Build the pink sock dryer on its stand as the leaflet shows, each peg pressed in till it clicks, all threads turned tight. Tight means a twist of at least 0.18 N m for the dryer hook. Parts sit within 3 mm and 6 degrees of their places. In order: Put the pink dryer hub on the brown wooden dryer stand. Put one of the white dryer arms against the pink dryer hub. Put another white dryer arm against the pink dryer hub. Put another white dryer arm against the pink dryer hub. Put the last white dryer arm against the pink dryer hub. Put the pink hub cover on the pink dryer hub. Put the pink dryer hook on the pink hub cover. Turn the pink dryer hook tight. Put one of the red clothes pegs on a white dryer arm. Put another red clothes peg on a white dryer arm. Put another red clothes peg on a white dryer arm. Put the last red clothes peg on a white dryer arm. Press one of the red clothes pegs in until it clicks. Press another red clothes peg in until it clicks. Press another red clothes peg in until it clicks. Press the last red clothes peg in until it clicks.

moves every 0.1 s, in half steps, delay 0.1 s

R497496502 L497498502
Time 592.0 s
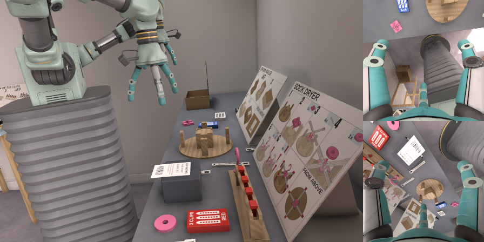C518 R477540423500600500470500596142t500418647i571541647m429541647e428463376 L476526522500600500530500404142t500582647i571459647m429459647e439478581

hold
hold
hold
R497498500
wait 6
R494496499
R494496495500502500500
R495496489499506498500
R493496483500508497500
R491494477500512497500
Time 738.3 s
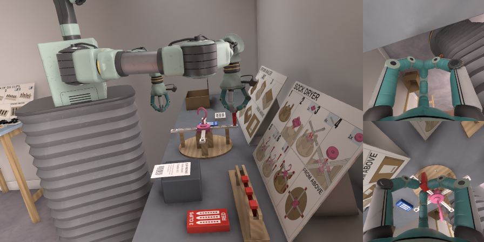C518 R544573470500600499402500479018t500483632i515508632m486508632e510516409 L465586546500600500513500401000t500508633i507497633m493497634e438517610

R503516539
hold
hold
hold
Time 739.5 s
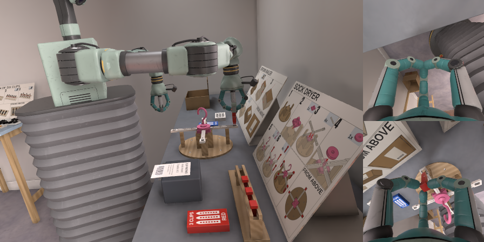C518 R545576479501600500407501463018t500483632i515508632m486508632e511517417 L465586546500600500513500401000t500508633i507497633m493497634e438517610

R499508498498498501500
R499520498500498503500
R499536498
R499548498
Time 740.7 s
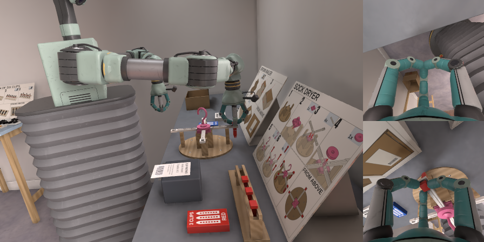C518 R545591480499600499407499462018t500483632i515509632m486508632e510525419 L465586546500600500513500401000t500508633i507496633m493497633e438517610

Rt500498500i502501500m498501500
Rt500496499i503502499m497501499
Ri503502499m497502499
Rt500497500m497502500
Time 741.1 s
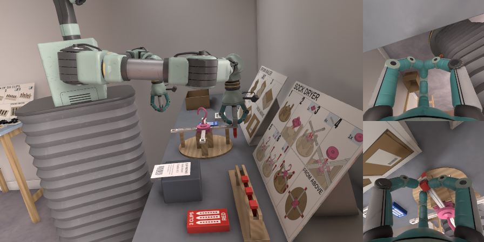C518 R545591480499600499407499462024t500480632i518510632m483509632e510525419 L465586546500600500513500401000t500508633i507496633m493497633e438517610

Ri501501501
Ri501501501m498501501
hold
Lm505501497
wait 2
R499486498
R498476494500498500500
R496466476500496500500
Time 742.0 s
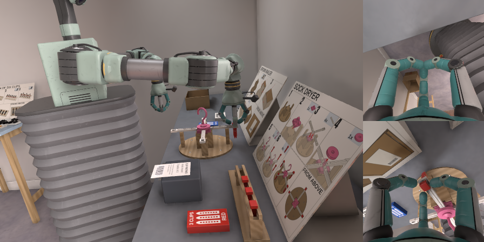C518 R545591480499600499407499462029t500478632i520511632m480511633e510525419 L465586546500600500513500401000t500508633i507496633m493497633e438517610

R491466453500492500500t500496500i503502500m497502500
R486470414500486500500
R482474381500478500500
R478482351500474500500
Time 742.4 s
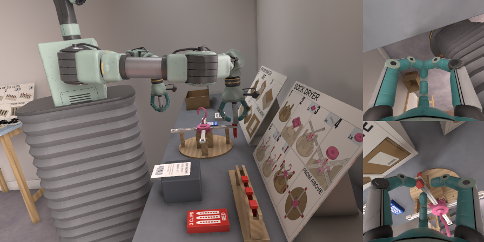C518 R544586474500600499409499459034t500475632i522513632m478512633e510522413 L465586546500600500513500401000t500508633i507496633m493497633e438517610

R478488337500472500500
R476490331501470502500
R475492329501470502500
R475492329500470500500
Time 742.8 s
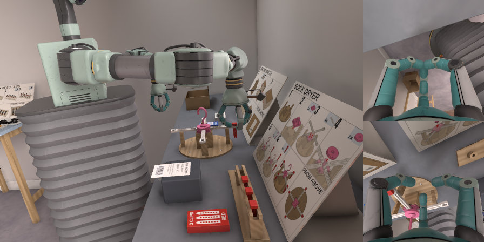C518 R542584450500600499416500446036t500474632i523513633m477513633e504519391 L465586546500600500513500401000t500508633i507496633m493497633e438517610

R475494329500470500500
R475494329500470500500
R475494329500470500500
R475496329500470500500
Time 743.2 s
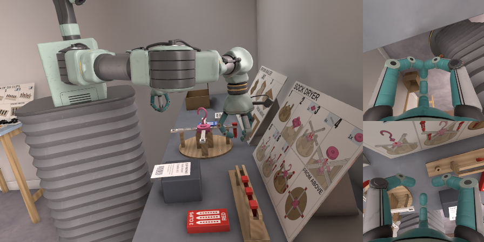C518 R538583424500600500426500433036t500474632i523513633m477513633e492516371 L465586546500600500513500401000t500508633i507496633m493497633e438517610

R476498334500472500500
R478500347498474501500
R480506365498476501500
R484512394498482501500 Lm505502497
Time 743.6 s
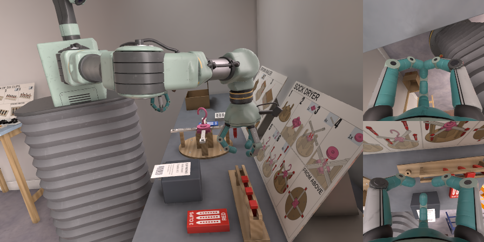C518 R535583398500600500437500423036t500474632i523513633m477513633e478515357 L465586545500600500513500401000t500508633i507496633m493497633e438517610

R486518424500486500500
R492514457
R495508479499496498500
hold
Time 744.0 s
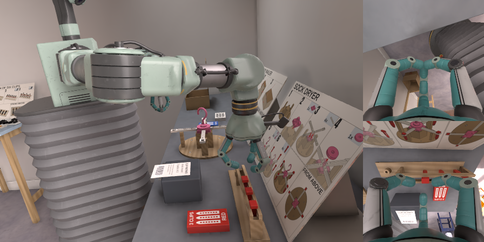C518 R533586384500600500444500417036t500474632i523513633m477513633e471515352 L465586545500600500513500401000t500508633i507497633m493497633e438517610

hold
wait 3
R497496502
R498496504
hold
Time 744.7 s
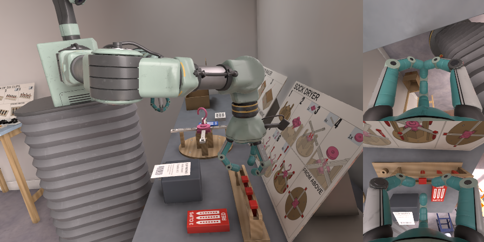C518 R533587383500600500444500417036t500474632i523513633m477513633e470515352 L465586545500600500513500401000t500508633i507497633m493497633e438517610

hold
R495514503
R495532503
R493546505
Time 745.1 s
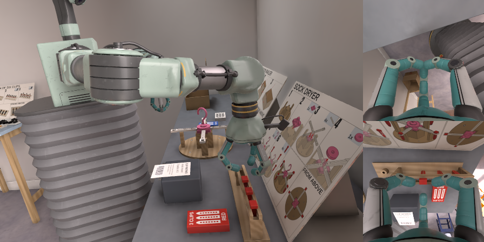C518 R533588383500600500444500417036t500474632i523513633m477513633e470515352 L465586545500600500513500401000t500508633i507497633m493497633e438517610

R495544503
R495530503
R497516502
hold
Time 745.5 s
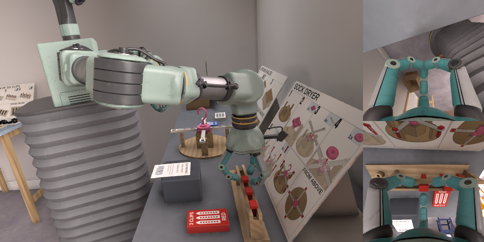C518 R532594383500600500444499417036t500474632i523513633m477513633e471517353 L465586545500600500513500401000t500508633i507497633m493497633e438517610

Rt500505501i496498500m504498500
Rt500506501
Ri496498500m504498500
Rt500504500i496497500m504498500
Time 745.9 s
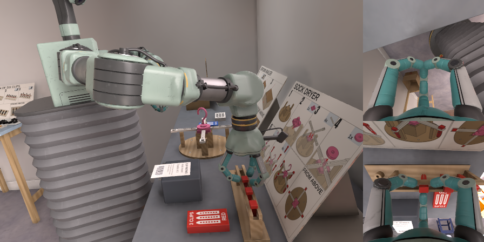C518 R532595383500600500444500417029t500478633i520512633m480511633e471517353 L465586545500600500513500401000t500508633i507497633m493497633e438517610

Ri496497500m500500499
Rt500503500i496497500
Rt500503500i496498500m499500500
Rt500504500i496498500
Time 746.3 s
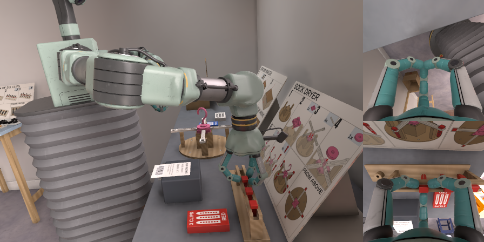C518 R532595383500600500444500417023t500482633i515509633m480511632e471517353 L465586545500600500513500401000t500508633i507497633m493497633e438517610

Rt500504500i496498500
Rt500504500i496498500
Rt500500499i498499499m503499499
Rt500501497i496497496m505497497
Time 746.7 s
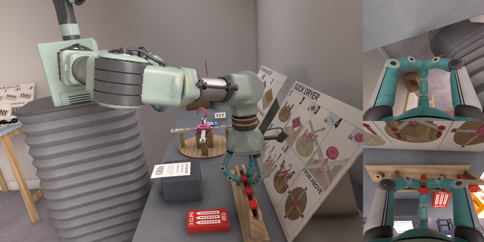C518 R533595383500600500444500417019t500485633i512507633m480511633e471517353 L465586545500600500513500401000t500508633i507497633m493497633e438517610

Rt500502497i495497495m506497496
Rt500504498i495497497m505497498
Rt500503499i497498498m503499499
Rm502499500
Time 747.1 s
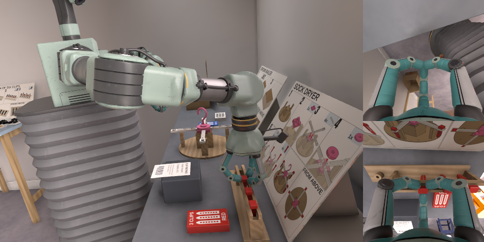C518 R532595383500600500444500417017t500485632i512507632m482510632e471517353 L465586545500600500513500401000t500508633i507497633m493497633e438517610

hold
hold
R498468501
R498440501
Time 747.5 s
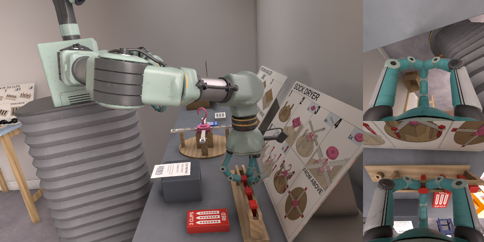C518 R532595383500600500444500417017t500485632i512507632m482510632e471517353 L465586545500600500513500401000t500508633i507497633m493497633e438517610

R498414501
R497404502
R498414504
R497428510
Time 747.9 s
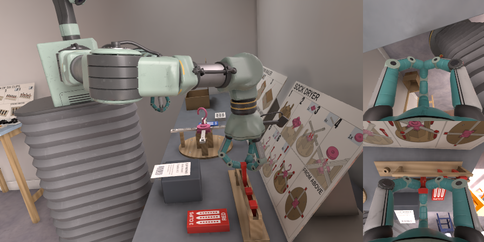C518 R532583383500600500444500417017t500485632i512507632m482510632e470515352 L465586545500600500513500401000t500508633i507497633m493497633e438517610

R500442534
R502448565
R504450607501502502500
R506450640
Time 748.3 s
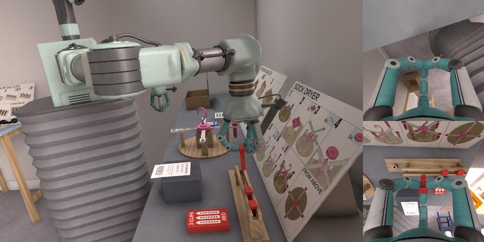C518 R533574389500600500444500417017t500485632i512507632m482510632e471512353 L465586545500600500513500401000t500508633i507497633m493497633e438517610

R508454663e585480572
R507458673
R507460676
R502464677500502500500
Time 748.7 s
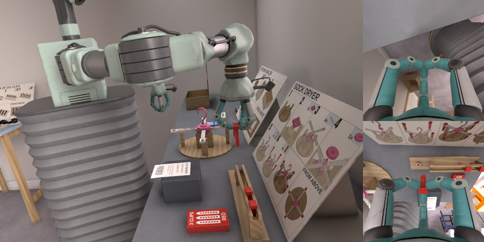C518 R535568413500600500443500418017t500485632i512507632m482510632e483510362 L465586546500600500513500401000t500508633i507497633m493497633e438517610

R498470678
R492476679
R486484681
R477492680503502500500
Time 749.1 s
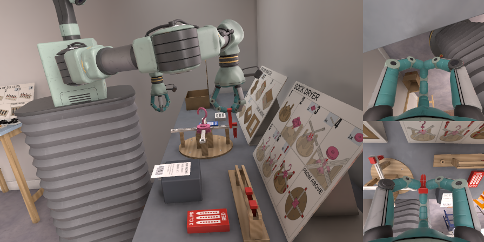C518 R535563441500600500443500418017t500485632i512507632m482510632e497508378 L465586546500600500513500401000t500508633i507497633m493497633e438517610

R469502678
R462510676
R457518675 Lm505501497
R453522673
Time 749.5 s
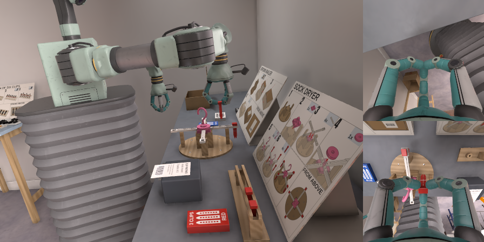C518 R531564468499600500442500419017t500485632i512507632m482510632e507508399 L465586546500600500513500401000t500508633i507497633m493497633e438517610

R449528671
R449530668502502499500
R452532654e505534646
R456534636e497536634
